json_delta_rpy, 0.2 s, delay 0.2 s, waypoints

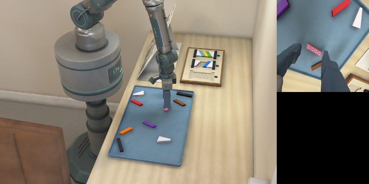R 466 -65 837, -5 9 -99, -40 91 10, 61. Base. Camera 958 -1368 1992, -35 70 -63, 91 41 -5

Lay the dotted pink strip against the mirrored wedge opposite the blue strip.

{"arm": {"position": {"x": -1.0, "y": 1.8, "z": -4.2}, "rotation": {"roll": 0.5, "pitch": 0.3, "yaw": 4.0}}, "base": {"forward": 0.1, "left": 1.1, "turn_left": 0.0}}
